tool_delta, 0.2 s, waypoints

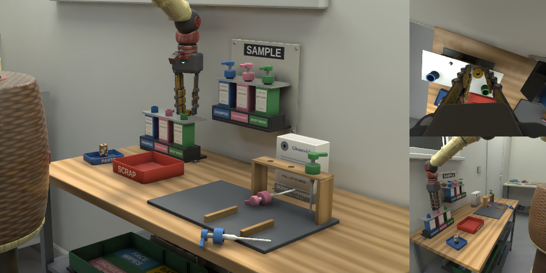R -53 363 1896, 0 100 0, 88 0 -47, 35. Base. Camera 517, 0 23 97, 100 -1 0

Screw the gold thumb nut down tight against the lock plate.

R500500500500500447500 B500500500
